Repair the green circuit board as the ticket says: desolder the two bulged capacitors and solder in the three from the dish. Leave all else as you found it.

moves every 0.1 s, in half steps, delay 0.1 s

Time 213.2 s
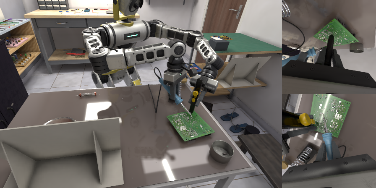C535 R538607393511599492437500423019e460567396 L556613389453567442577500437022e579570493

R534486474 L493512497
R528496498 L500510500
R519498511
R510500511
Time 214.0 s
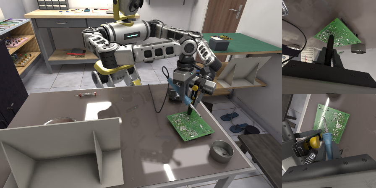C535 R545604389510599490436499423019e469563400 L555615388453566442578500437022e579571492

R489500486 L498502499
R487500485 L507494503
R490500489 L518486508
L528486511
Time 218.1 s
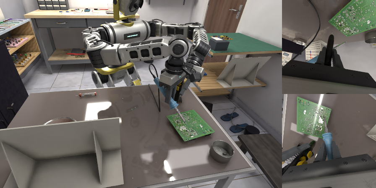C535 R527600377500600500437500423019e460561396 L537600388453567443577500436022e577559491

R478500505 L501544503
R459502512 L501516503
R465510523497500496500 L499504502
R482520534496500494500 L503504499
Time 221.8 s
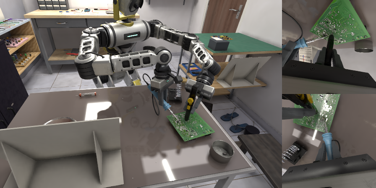C535 R525616393511599490436499423019e447571392 L549615379453567442577500437022e569572482

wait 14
R498504499
hold
hold
R500504500
hold
hold
L502504501500500500500
hold
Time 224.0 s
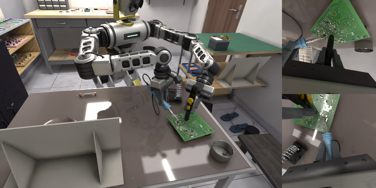C535 R525616393511599490437499423019e447572392 L549615379453567442577500437022e569572482

hold
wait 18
R499480473 L493496497
R501456445 L484490492
R518444429 L473488487
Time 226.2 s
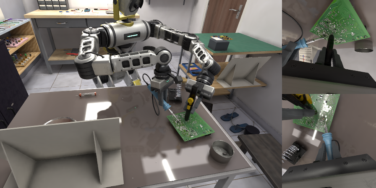C535 R524614391510599490437499423019e447571392 L549614379453567442578500437022e570572482

R534450428 L469496486
R539468445 L480508491
R535486472 L493514497
R526496497 L500510500
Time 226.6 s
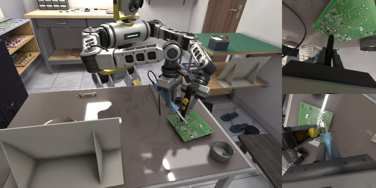C535 R529605378510599492436500423019e455565394 L543613376453567443577500437022e567571480

R517498510
R509500509
hold
R505500504
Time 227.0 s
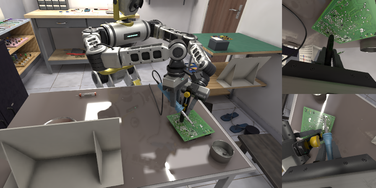C535 R534604377510599490436499423019e459564395 L543615376453567442578500437022e567572480

R503500504
R496500494
R489500486 L500502500
R487500485 L509494504
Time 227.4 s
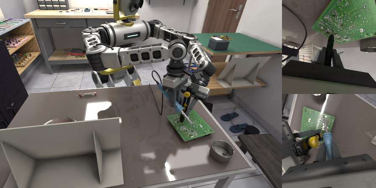C535 R533604376510599490436499423019e459564395 L543615376453567442578500437022e567572480

R490500489 L520486509
L528486511
L527496513
L518500508
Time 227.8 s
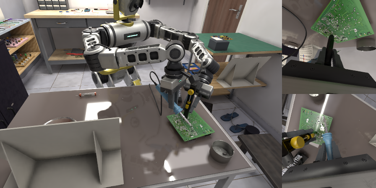C535 R531604374510599491437499423019e457564395 L548613378453567442577500437022e569571481

hold
hold
L500500500
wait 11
R464486510507500508500 L483494512
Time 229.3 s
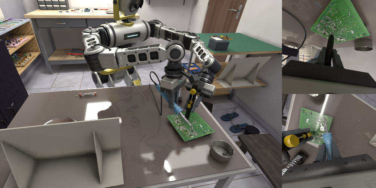C535 R531604374510599491436499423019e457564395 L549613379453567442577500437022e570571482

R434474518515500516500 L465486523
R456476510513500515500 L460482528
R493488501508500511500 L460484528
R517498501 L460486528500502500500
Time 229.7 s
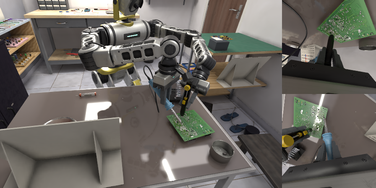C535 R523600376503600498437500423019e453563394 L543610383453567442578500437022e574568486

R522500504502500501500 L461482526
R516500503 L477472516
L493460506
L499452502
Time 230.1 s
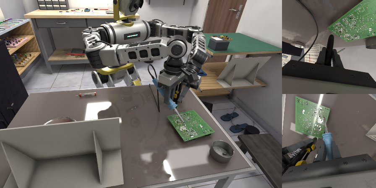C535 R526600377500600500437500423019e459562395 L536606388453567442577499436022e577563490

L498446499
L499444497
L499446497
L498460499
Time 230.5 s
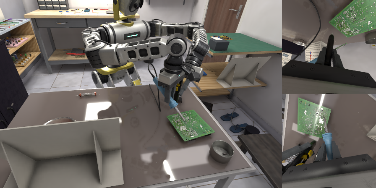C535 R527598377502600501437502423019e458561395 L536598388453568444577500437022e576558490

L500484500
R496516498 L500518500
L500548500
L502568501
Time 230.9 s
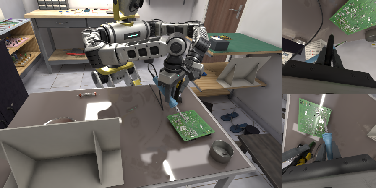C535 R527598377502600501437503423019e458561395 L536595388453567443577500436022e576557490

R497502501 L503574504
R477500507 L501546503
R459502512
R465508523497500496500
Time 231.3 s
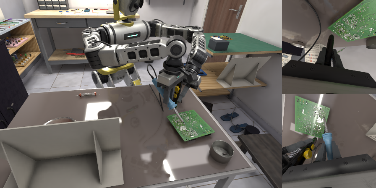C535 R525600377500600500437500423019e456562394 L536607388453567442577500436022e577564490

R482520534496500494500 L503504499
R500530542494500493500 L517508488
R511536547493500490500 L531512477
R516538547492500489500 L535516472
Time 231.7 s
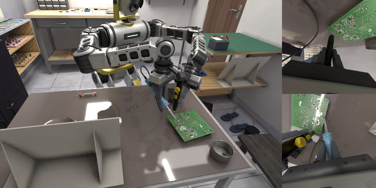C535 R520604384505600496436500423019e448566392 L537608387453567443577500436022e576565489

R515534543493500490500 L536514470
R510528525496500494500 L536516470
R506522505 L535514472
R504512497 L521510483
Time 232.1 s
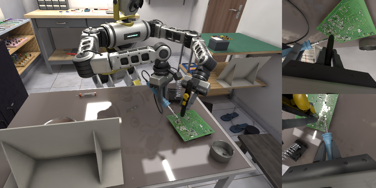C535 R523612393511599491436500423019e446570392 L545611380453567443577500436022e572569484

R501504498
hold
hold
R499510502 L500504500
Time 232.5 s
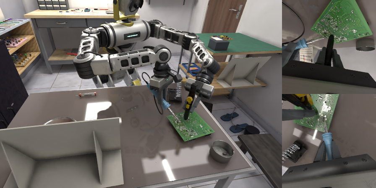C535 R524613392511599491436500423019e447571392 L548613378453567443577500436022e569571482

R496518503 L500508500
L500510500
R498504499 L502510501
R500502500501500503500
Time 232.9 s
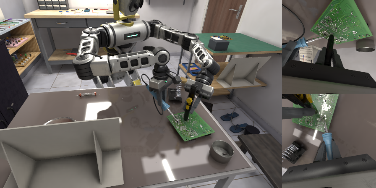C535 R523616393512599491437500423019e446572392 L548614378453567443577500436022e569572482

hold
L500504500502498501500
hold
hold
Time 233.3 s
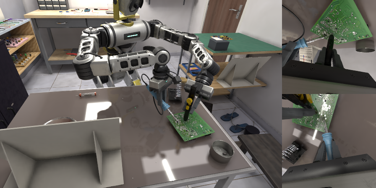C535 R523616393512599491437500423019e446572392 L548615378453567442577500437022e569572482

hold
hold
hold
hold
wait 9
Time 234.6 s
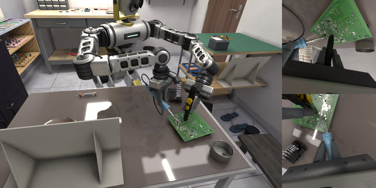C535 R523616393511599491437500423019e446572392 L548615378453567442578500437022e569572482

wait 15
R499480473 L493496497
R501458445 L485488495
R518446429 L473488487
R534452428 L469496486
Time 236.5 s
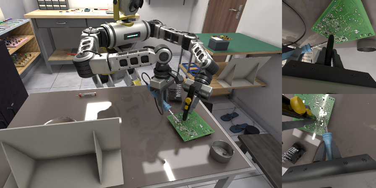C535 R524610385511599492437500423019e446570392 L546613377453567442578500437022e569571481

R538468447 L478508490
R535484472 L495514497
R528494498 L500510500
R519500511
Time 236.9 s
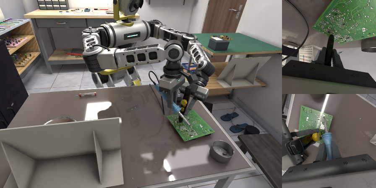C535 R531604375510599492437500423019e456565394 L542615376453567442578500437022e566571479

R511500510
hold
hold
R501500503
R494500493
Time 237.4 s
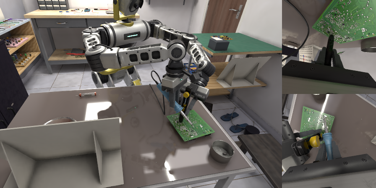C535 R533604376510599491436499423019e458565395 L542615376453567442578500437022e567572479

R487500485 L500502500
R487500485 L507494503
R492500489 L518486508
L527486513
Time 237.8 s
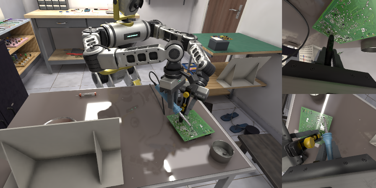C535 R531604374511599491437500423019e456565394 L543614376453567443578500437022e567571480

L529494514
R498500499 L516498508
L505500503
hold
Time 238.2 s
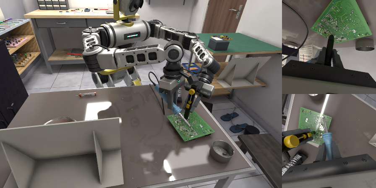C535 R530604373511599491437500423019e456565394 L548612378453567442578500437022e569571482

hold
hold
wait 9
R468484512507500510500 L486492511
R441472521514500518500 L469486523
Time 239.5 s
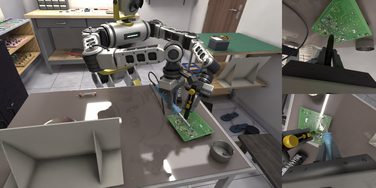C535 R529604374510599492437500423019e455565394 L548612379453567443578500437022e569571482

R462474515513500515500 L463484531498502499500
R498488504508500511500 L463486531
R521498503 L466486530
R524500505 L468482527
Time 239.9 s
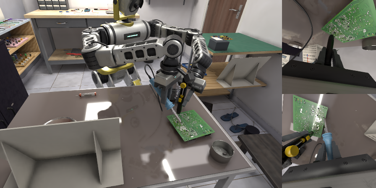C535 R524600376500600500437500423019e455562394 L540609385453567442577500436022e575567488

R514500502 L479470517
L493458506
R500500500 L500454500
L499446497
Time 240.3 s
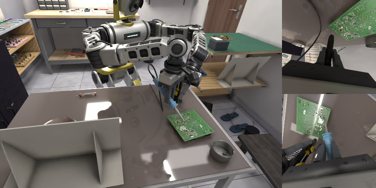C535 R527599377501600500437501423019e459562395 L536603388453567443577500436022e577562490

L498444499
L498446499
L498462499
L500484500
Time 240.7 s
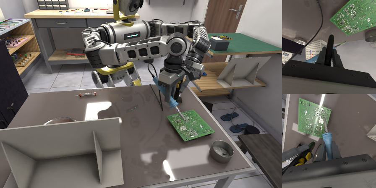C535 R527598377503600501437503423019e458561395 L536594388453568443577500436022e576557490

L501516498
L501546498
L502568501
R497502501 L503574504
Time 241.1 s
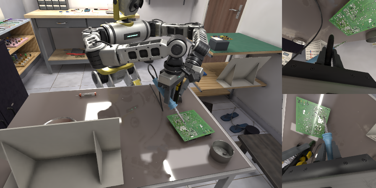C535 R526600377500600500437500423019e459562395 L536600388452566442577500436022e577559490

R478498505 L501546503
R459500512e452498484
R465510523497500496500e448498484 L499504502
R482520534496500494500e459504489 L503504499
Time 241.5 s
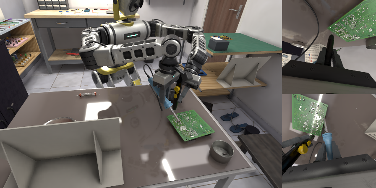C535 R522600378500600499437500423019e453562394 L536607388452566442577500436022e577564490

R499530544495500491500 L516508490
R511536547493500490500 L529512476
R516538547492500489500 L536514470
R514536542493500490500 L536514470
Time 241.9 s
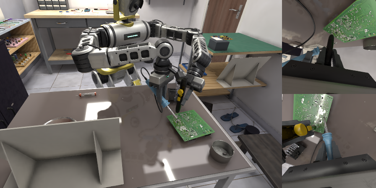C535 R522607388507600494437500423019e447564392 L541609384452567443577500436022e576566488

R509528524 L536514470
R506522505 L532514473
R504512497500500500500 L521510483
R501504498
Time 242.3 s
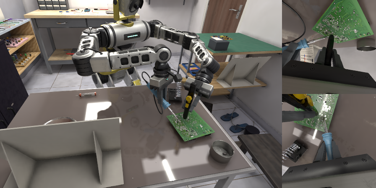C535 R524613392511599492437500423019e446568392 L548613378452567443577500436022e570571482

hold
hold
R499510502 L500506500
R498518504 L500510500
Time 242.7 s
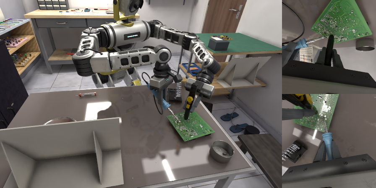C535 R524614392511599491437500423019e446568392 L548613378453567442577500436022e569571482

L500512500
L500510500500498500500
R498502499501502503500
hold
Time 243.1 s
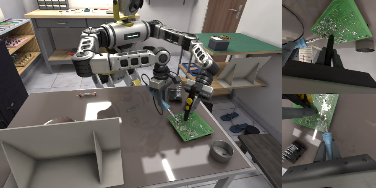C535 R523616393511599491437500423019e446569392 L548615378453567442578500437022e569572482

hold
hold
hold
hold
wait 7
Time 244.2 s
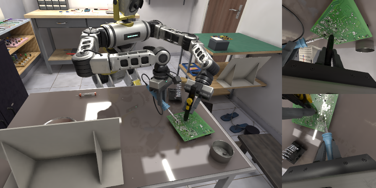C535 R523616393511599491436500423019e446569392 L548615378453566442578500437022e569572482

hold
hold
hold
hold
hold
hold
hold
hold
hold
hold
hold
hold
hold
hold
hold
hold
hold
hold
hold
hold
R500504500
R500506500
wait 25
R499480473 L494496499
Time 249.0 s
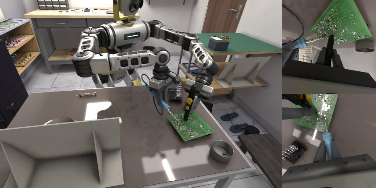C535 R523616393511599490436500423019e446569392 L548615378453566442578500437022e569572482

R501456445 L485490495
R518444429 L472488489
R534452428 L467496485
R540470448 L479508488
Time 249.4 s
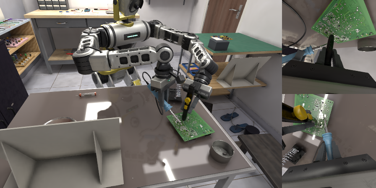C535 R524608383510599492436500423019e448566392 L545613377453567442578500437022e568571481

R534486474 L493514497
R525494498
R519498511 L502504501
R511500510
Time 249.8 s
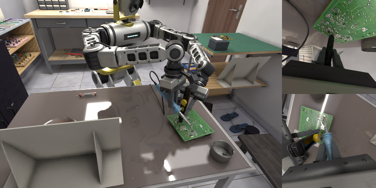C535 R532604376510599492436500423019e457563395 L542615376453566442578500437022e567572479

hold
R503500504501498498500
R501500503
R494500493
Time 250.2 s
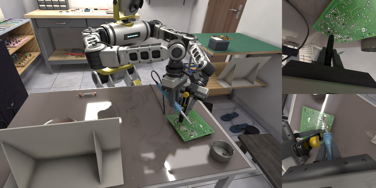C535 R533604376510599490436499423019e458563395 L542615376453566442578500437022e567572480

R489500486 L500502500
R487500485 L507494503
R490500489 L518486508
L527486513
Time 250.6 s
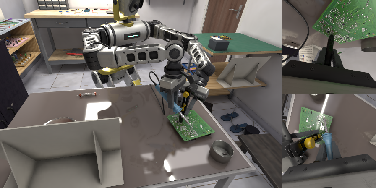C535 R531604374511599491436500423019e456563394 L543614376453567442578500437022e567571480

L529494514
R501500498 L518500508
L505500503
hold
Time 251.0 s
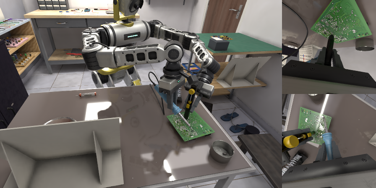C535 R530604373510599491436500423019e455563394 L548613378453567442578500437022e570571482

hold
R467484513507500510500 L484494510
R441472523514500518500 L469486523
R460474514513500515500 L464482530
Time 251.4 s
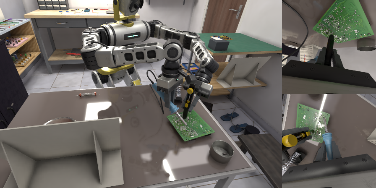C535 R526602375506600494436499423019e454562394 L546612380453567442578500437022e571570483

R496490503508500511500 L464484530
R519498502 L464486530
R524500505 L465482528
R516500503 L479470517500502500500
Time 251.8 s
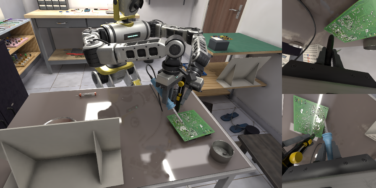C535 R525600377500600500436500423019e456560395 L538608387453567442578500437022e576565489

L493460506
L500452500
L499446497
L499444497
